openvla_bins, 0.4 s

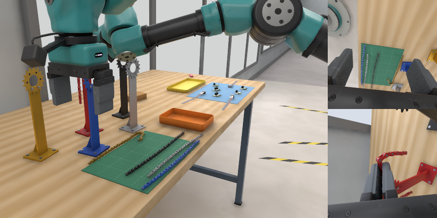R -206 -173 910, -49 34 80, 71 70 13, 5. L -149 -15 513, 0 95 31, -86 -16 48, 94. Camera 377, 1 -95 -32

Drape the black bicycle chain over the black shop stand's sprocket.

128 128 128 128 128 128 69 128 128 128 128 128 128 255
